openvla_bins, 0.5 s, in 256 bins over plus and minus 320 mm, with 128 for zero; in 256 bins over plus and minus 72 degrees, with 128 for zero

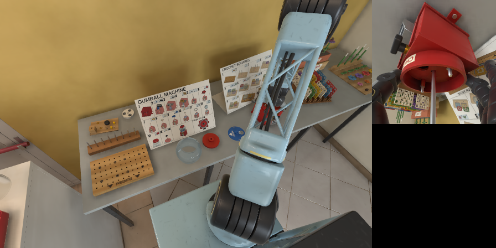R 511 -123 1095, 31 18 93, -80 -49 36, 107, tips 0 -67 176, 30 97 176, 0 63 178, -30 95 176. Base. Camera 921, 0 -60 -80

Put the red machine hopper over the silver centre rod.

128 121 118 128 128 128 188 128 124 128 128 129 128 128 133 128 128 129 128 128 128 128
